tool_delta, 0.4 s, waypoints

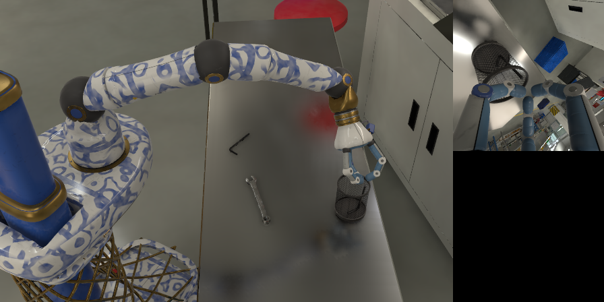R 283 984 923, 23 77 -60, 29 -64 -71, 11, tips 0 -13 132, 12 6 133, -12 6 133. Camera 1855, -4 68 73, 100 5 0

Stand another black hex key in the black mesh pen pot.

R500502496498500500504t500498500i502502500m498502500
